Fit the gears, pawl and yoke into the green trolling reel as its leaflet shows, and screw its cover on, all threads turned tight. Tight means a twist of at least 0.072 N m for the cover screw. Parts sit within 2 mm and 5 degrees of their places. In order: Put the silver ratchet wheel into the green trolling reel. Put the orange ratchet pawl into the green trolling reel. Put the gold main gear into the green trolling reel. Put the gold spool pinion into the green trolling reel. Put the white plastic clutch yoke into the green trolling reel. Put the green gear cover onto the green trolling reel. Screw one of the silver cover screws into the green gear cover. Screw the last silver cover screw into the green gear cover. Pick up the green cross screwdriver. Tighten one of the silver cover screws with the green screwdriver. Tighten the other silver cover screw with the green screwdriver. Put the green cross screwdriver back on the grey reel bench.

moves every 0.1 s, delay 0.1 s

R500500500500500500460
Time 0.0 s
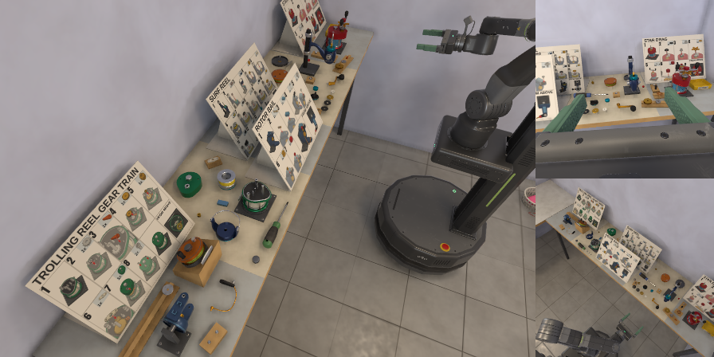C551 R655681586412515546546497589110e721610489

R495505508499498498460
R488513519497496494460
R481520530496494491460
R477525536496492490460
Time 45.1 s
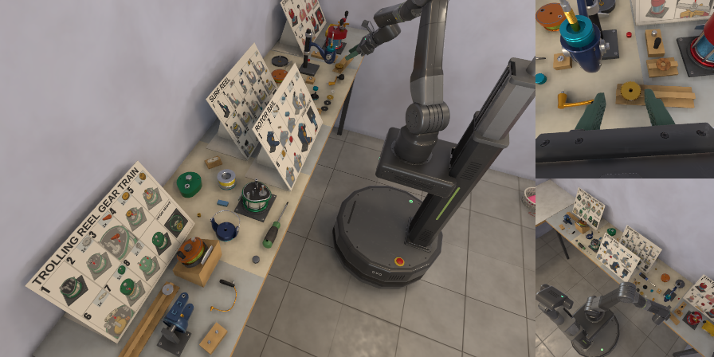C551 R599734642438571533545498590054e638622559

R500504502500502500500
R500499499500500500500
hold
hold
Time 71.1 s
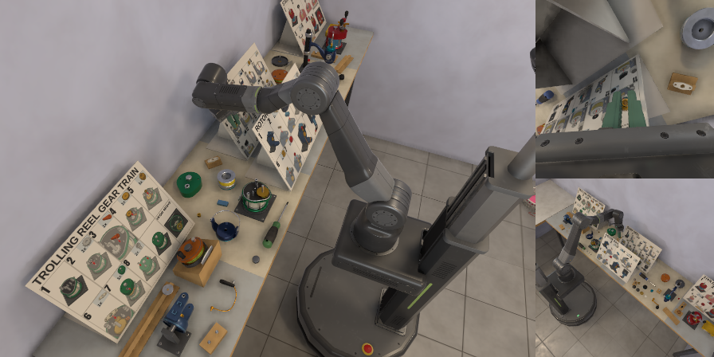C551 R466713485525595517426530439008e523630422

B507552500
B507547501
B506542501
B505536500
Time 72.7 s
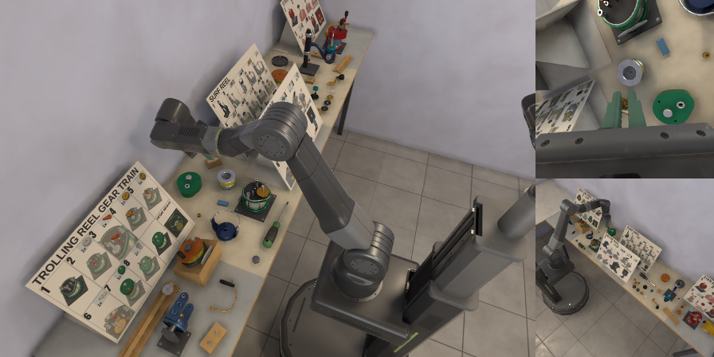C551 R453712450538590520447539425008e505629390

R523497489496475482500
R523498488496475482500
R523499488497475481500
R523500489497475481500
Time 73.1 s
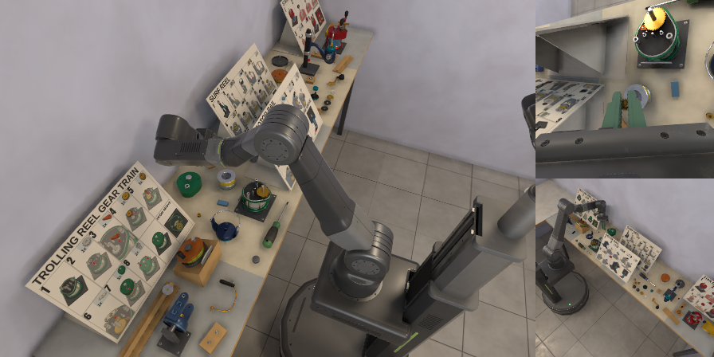C551 R462711445550581530485543411008e506627386

R522500490497475482500
R521500491497475483500
R521500493496474485500
R520498495495472487500
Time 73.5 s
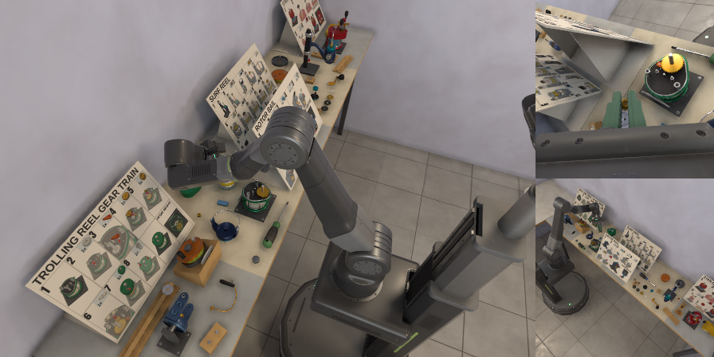C551 R471712441556568548532536412008e509624380

R520498496494472489500
R519500496493472490500
R518502496492471491500
R518506495492471491500
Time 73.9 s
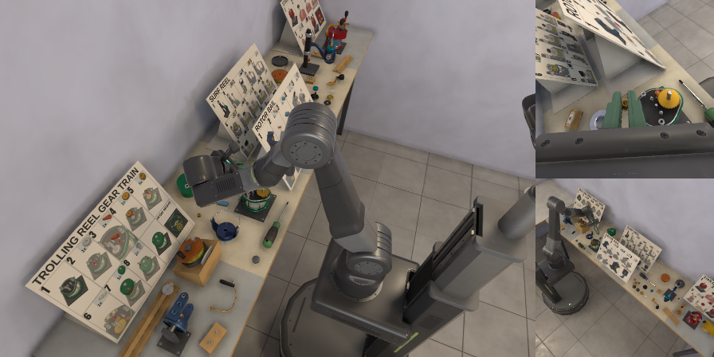C551 R480712439543564564572519433008e520617375

R518510493492473492500
R514518492493479494500
R510525494496485496500
R505525497498492498500
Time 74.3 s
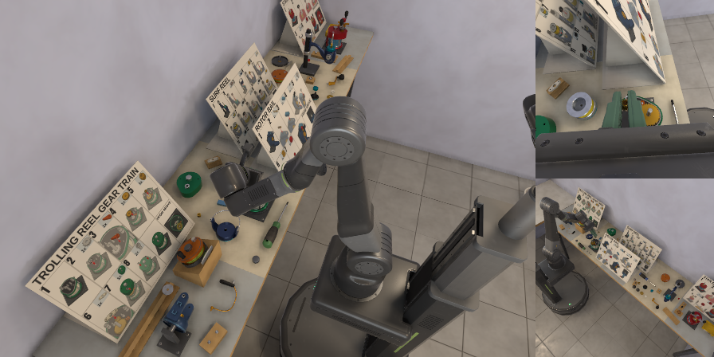C551 R487717436524567570594502465008e531612372

R502519499
R501510500
hold
hold
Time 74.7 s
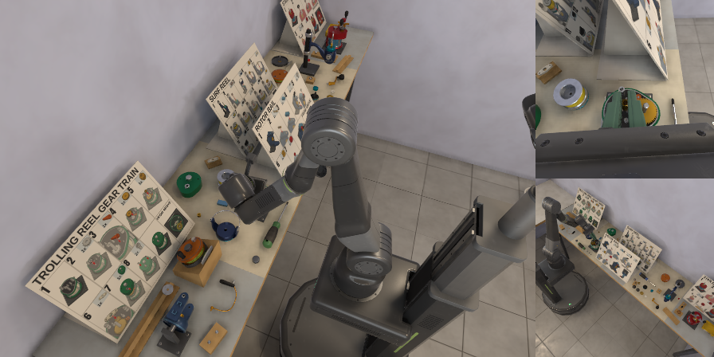C551 R488725435521568570596500472008e528613374

hold
R500500500
R500501499
R500502499
R501503499
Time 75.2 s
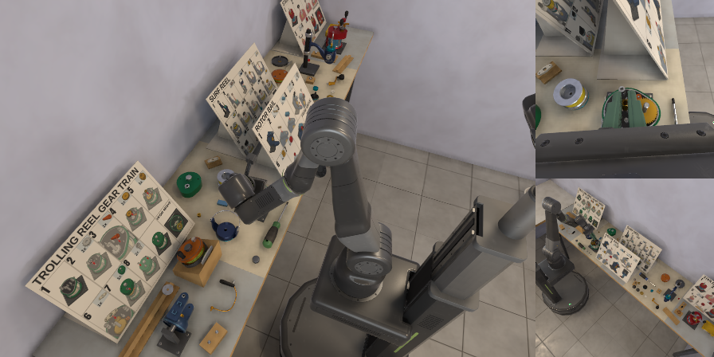C551 R488725435521568570596500472008e527613374

R501504499
R500504499
R500504500
R501504500
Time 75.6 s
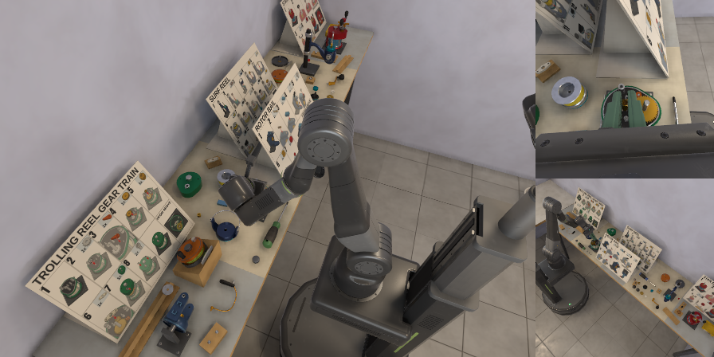C551 R488727435521568570596500472008e526614374

R501505500
R501506500
R501506500
R501507500
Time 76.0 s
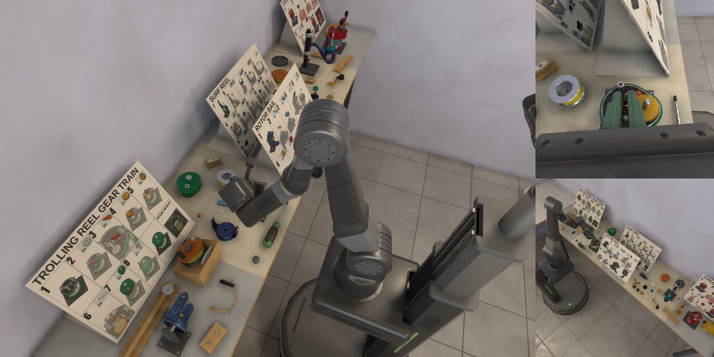C551 R488730435521568570596500472008e524615374

R501507500
R500504500
hold
hold
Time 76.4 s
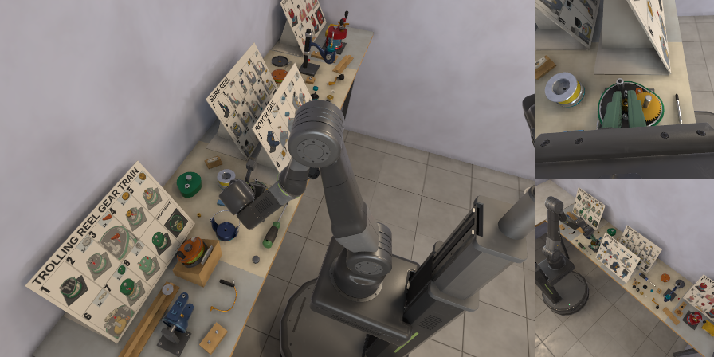C551 R488732435521568570596500472008e521616375

R500501500499500500510
R500501500499500500507
hold
hold
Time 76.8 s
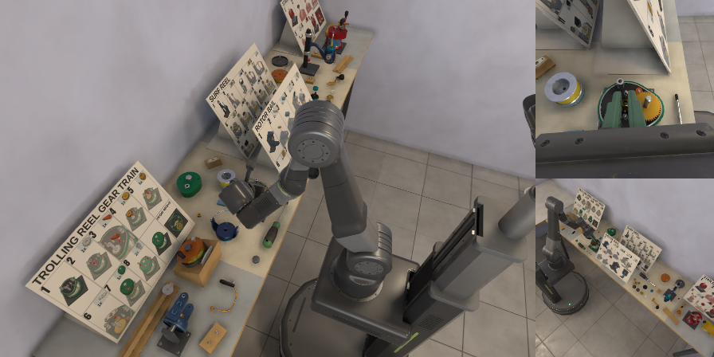C551 R488732435521568570596500472008e521616375

hold
R501500500
R501496498
R500488494
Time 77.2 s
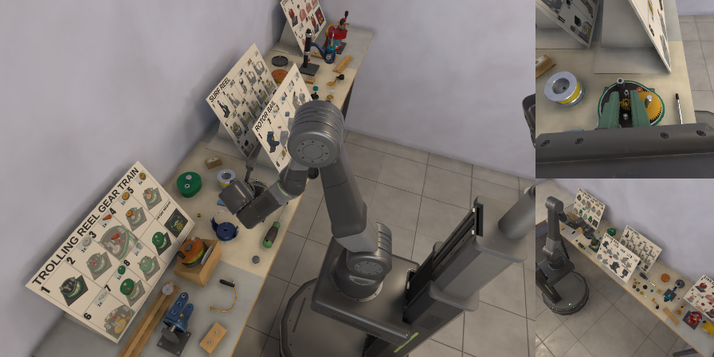C551 R488732435521569570596500472015e522616375

R498478491
R497471489500501500500
R490472498498506502500
R478477516495513505500
